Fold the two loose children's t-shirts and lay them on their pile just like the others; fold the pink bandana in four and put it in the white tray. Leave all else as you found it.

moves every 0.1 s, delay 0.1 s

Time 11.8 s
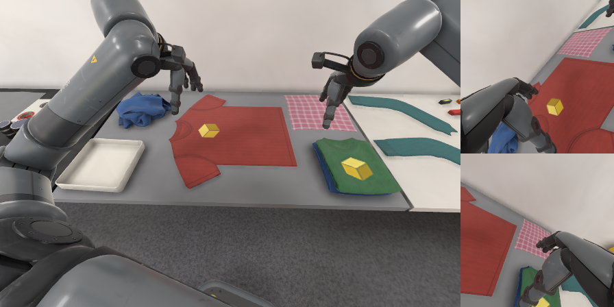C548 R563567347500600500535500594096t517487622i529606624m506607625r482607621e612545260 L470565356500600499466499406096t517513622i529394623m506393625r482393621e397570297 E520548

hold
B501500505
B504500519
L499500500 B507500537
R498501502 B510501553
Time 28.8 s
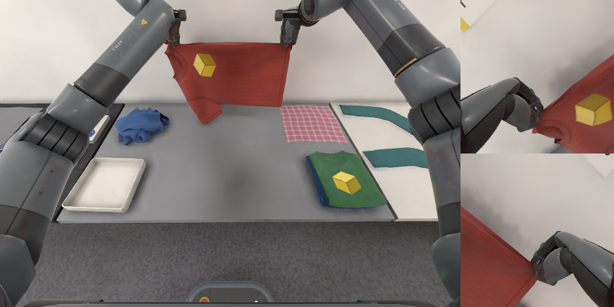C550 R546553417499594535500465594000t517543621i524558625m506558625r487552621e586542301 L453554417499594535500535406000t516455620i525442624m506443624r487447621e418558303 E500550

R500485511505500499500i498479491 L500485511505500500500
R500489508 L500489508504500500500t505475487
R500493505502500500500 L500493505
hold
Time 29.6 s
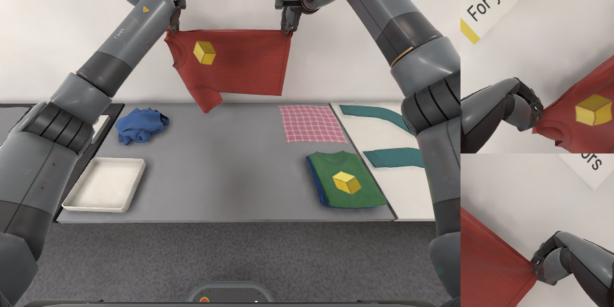C550 R546546422500591541500459591000t517543621i524558625m506558625r487552621e582539303 L453548422500591541500541409000t516455621i525442624m506443624r487447621e422554305 E500550

Lt505474486
hold
Li498520492
hold
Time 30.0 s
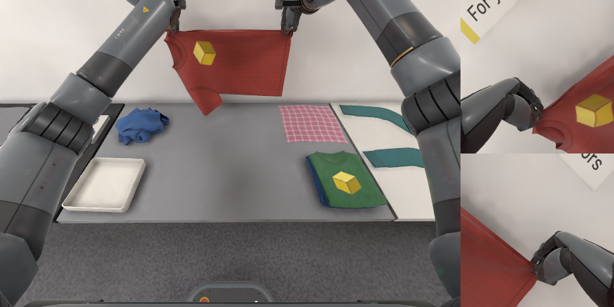C550 R546546422500591541500459591000t517543621i524558625m506558625r487552621e582539303 L453548422500591541500541409000t516455621i525442624m506443624r487447621e422554305 E500550

hold
Lt505473485m500510495r500501500
Li498520491
hold
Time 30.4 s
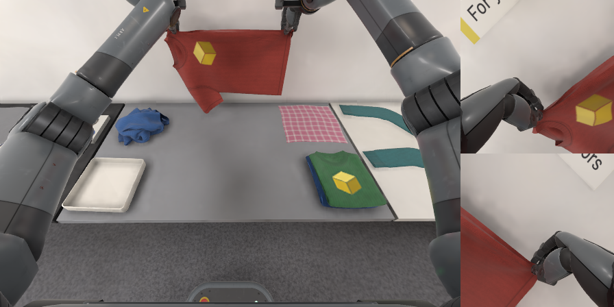C550 R546547422500591541500459591000t517543621i524558625m506558625r487552621e582539303 L453548422500591541500541409000t516456621i524442625m506443624r487448621e422554305 E500550

hold
hold
hold
hold
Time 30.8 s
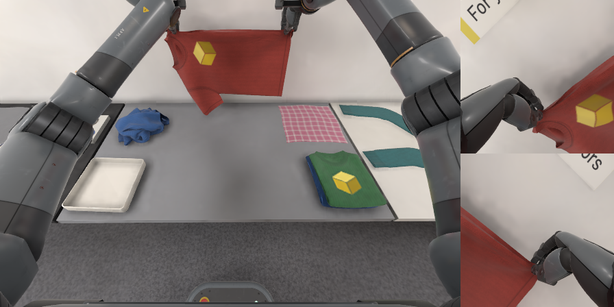C550 R546546422500591541500459591000t517543621i524558625m506558625r487552621e582539303 L453548422500591541500541409000t516456621i524443625m506443624r487448621e422554305 E500550

hold
hold
hold
hold
hold
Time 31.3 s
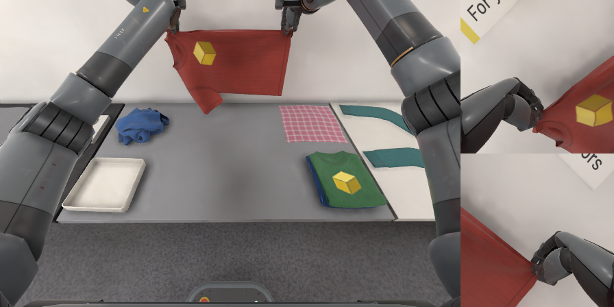C550 R546546422500591541500459591000t517543621i524558625m506558625r487552621e582539303 L453548422500591541500541409000t516456621i524443625m506443624r487448621e422554305 E500550

hold
R500501496 L499500496
R500502492 L499501492
R501503488499500500500 L499503487499500500500
R501504484498500500500 L500503484498501500500
